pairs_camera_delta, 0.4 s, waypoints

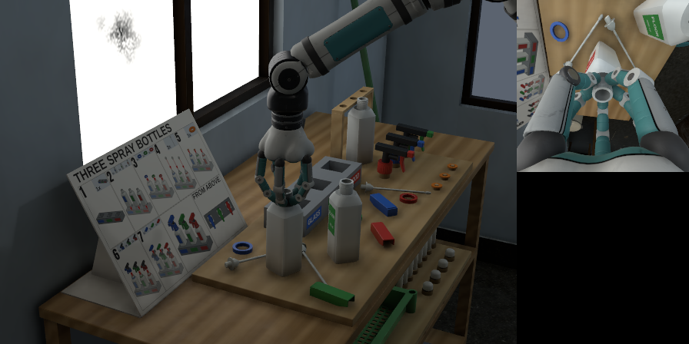R 53 48 1650, -1 92 40, 33 38 -87, 20, tips 0 -19 146, 17 -5 146, 10 14 145, -11 15 146, -17 -6 145. Base. Camera 882, 1 -92 -40

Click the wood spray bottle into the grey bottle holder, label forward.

position x=+2 y=-26 z=-1 rotation rx=-0.6 ry=+3.1 rz=+1.6 grip=-15 thumb thumb_x=+0 thumb_y=+19 thumb_z=-11 index index_x=-27 index_y=+6 index_z=-19 middle middle_x=-16 middle_y=-21 middle_z=-18 ring ring_x=+16 ring_y=-22 ring_z=-18 little little_x=+23 little_y=+10 little_z=-16 | base forward=+0 left=+0 turn_left=+0.0
